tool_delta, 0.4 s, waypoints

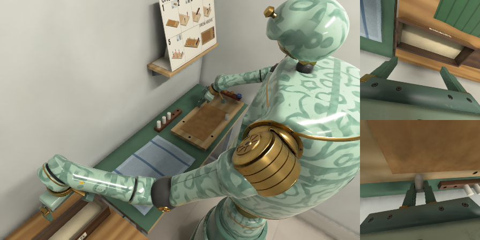R 170 828 1086, -49 85 18, -35 0 -94, 20. L -324 702 366, -22 97 13, -49 1 -87, 110. Base. Camera 882, 4 67 74, 100 -6 0

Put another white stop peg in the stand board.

R502500503500500500514 L500500500
